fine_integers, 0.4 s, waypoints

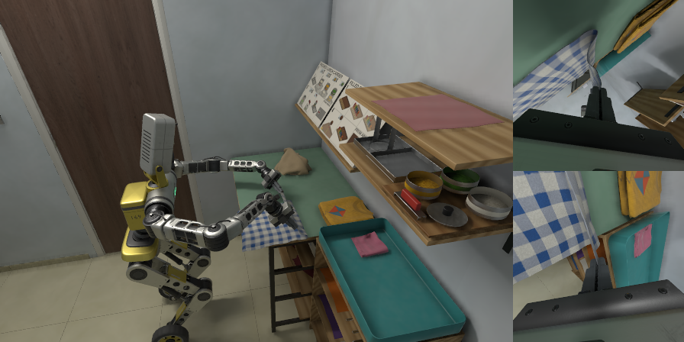R 644 -226 879, 63 -10 -77, 78 -1 63, 2. L 650 63 872, 34 -90 -27, 63 0 78, 2. Base. Camera 338 -1209 1826, 12 84 -53, 98 -17 -5
64359,-22588,87884,18332,17577,5488,186,64970,6345,87228,16328,8753,-1875,181,0,0,0

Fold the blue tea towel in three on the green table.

61508,-22540,85533,18046,17235,5976,0,62108,6397,84912,16635,8183,-1327,0,14,0,0
